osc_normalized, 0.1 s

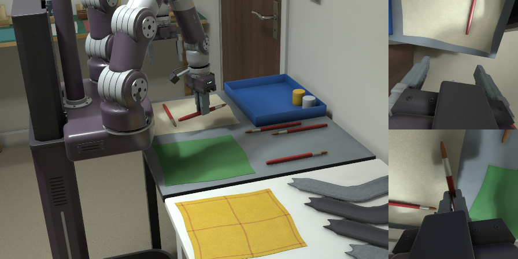R 329 27 68, 5 2 -100, 35 -94 0, 12. L 282 337 144, 0 -26 -97, -100 0 0, 94. Base. Camera -84 -1514 766, 22 87 -43, 96 -26 -5

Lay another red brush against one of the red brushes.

[-0.023, 0.046, -0.002, 0.004, 0.002, 0.118, 0.81, 0.000, 0.000, 0.000, 0.000, 0.000, 0.000, -1.00, 0.000, 0.000, 0.000]
